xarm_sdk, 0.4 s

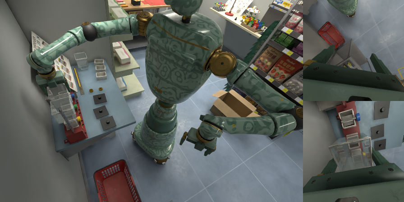R 579 -345 1042, -1 0 -100, -94 34 1, 90. L 295 357 1025, 0 -1 -100, -34 94 -1, 110. Base. Camera 679 347 1680, -52 -37 -77, -68 73 10
right.set_servo_cartesian([578.7, -344.8, 1041.7, 179.6, 0.1, -109.7])
right.set_gripper_position(692)
left.set_servo_cartesian([295.1, 357.3, 1025.0, -179.6, -0.1, -160.0])
left.set_gripper_position(850)
base.move(0.0, 0.0, 0.0)

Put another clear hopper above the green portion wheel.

right.set_servo_cartesian([578.8, -343.8, 1024.3, 180.0, 0.2, -109.7])
right.set_gripper_position(614)
left.set_servo_cartesian([294.9, 357.3, 1025.1, -179.6, -0.1, -160.0])
